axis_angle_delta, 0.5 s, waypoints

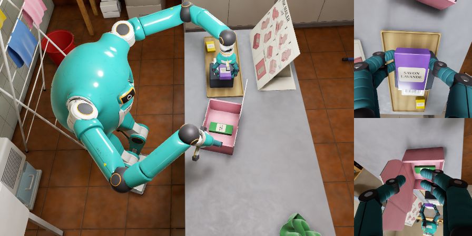R 585 -187 221, 24 41 -88, -97 13 -20, 25, tips 0 -22 146, 12 21 146, -12 21 147. L 561 238 142, 0 -1 -100, -97 -25 0, 50, tips 0 33 145, 12 -35 146, -12 -34 147. Base. Camera 707 -810 1386, -21 51 -84, 96 27 -7

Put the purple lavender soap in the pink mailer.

right position: 0.0 0.0 0.0; thumb: 0.0 0.0 0.0; index: 0.0 0.0 0.1; middle: 0.0 0.0 0.0
left position: 0.6 -10.9 -0.9; rotation: 0.02 -0.04 -1.00 50.9; gripper: 3.6; thumb: 0.0 -1.0 -0.2; index: 0.0 0.5 0.0; middle: 0.0 1.2 -0.2
base: 0.0 0.0 0.0
